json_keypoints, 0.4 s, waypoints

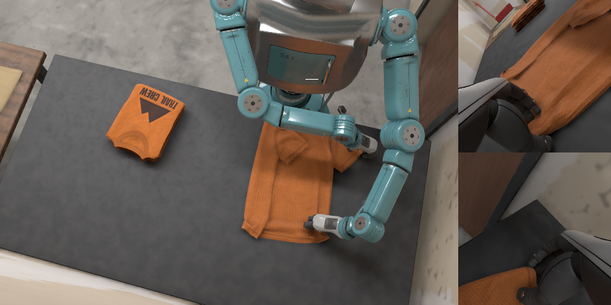R 308 254 17, 0 -6 -100, 0 100 -6, 35, tips 15 22 124, 21 72 126, 4 72 126. L 588 168 16, 0 1 -100, 0 100 1, 37, tips 15 -21 125, 21 -73 125, 4 -73 125. Base. Camera 876 -43 1528, -30 -8 -95, -21 98 -2
{"right": {"points": [308.0, 261.3, 136.5, 308.0, 226.1, 18.5, 308.2, 281.0, 15.0], "thumb": [15.0, 22.1, 124.4], "index": [21.0, 72.0, 125.8], "middle": [4.3, 72.2, 125.5]}, "left": {"points": [588.0, 166.8, 136.2, 588.2, 196.8, 16.6, 588.3, 139.7, 15.9], "thumb": [15.2, -21.0, 124.6], "index": [21.3, -73.3, 125.4], "middle": [4.1, -73.0, 124.9]}, "base": [0.0, 0.0, 0.000]}

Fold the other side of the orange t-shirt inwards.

{"right": {"points": [307.3, 255.8, 135.2, 307.3, 227.6, 16.9, 307.4, 267.8, 14.2], "thumb": [15.1, 28.4, 124.4], "index": [21.1, 60.6, 125.9], "middle": [4.3, 64.0, 125.5]}, "left": {"points": [587.9, 162.6, 134.2, 588.0, 186.4, 14.6, 588.1, 143.0, 13.9], "thumb": [15.3, -28.8, 124.6], "index": [21.2, -65.5, 125.4], "middle": [4.1, -66.5, 124.9]}, "base": [-0.2, 0.0, 0.000]}
